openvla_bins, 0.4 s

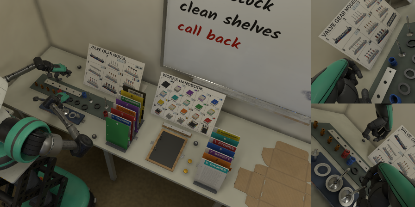R -588 6 1815, 0 53 85, 18 -83 52, 1, tips 17 34 106, 19 55 108, 7 45 62, -10 42 56, -22 42 51. L -603 -164 1886, -2 58 81, -82 45 -34, 16, tips 17 -25 107, 17 -69 108, 6 -43 74, -10 -40 66, -21 -39 59. Base. Camera 1576, 3 -60 -80

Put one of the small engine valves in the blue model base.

158 137 117 125 132 135 43 128 122 128 126 138 128 128 127 134 128 127 132 128 127 131 194 161 121 131 132 125 42 128 128 128 128 128 128 128 128 128 128 128 128 128 128 128 128 128 128
